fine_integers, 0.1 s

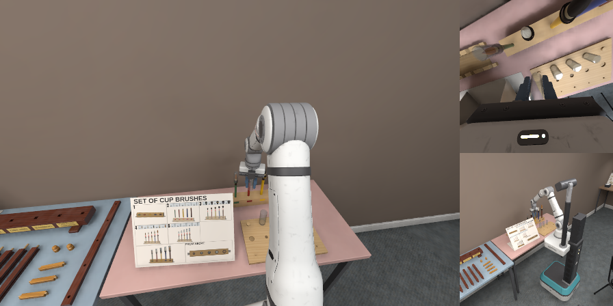R 582 -97 222, -1 0 -100, -38 -92 0, 25. Base. Camera 10 131 819, 81 -18 -56, -22 -98 0
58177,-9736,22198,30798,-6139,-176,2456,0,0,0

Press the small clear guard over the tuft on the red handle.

62228,-10933,26874,30794,-6146,-174,146,-25,-2,1
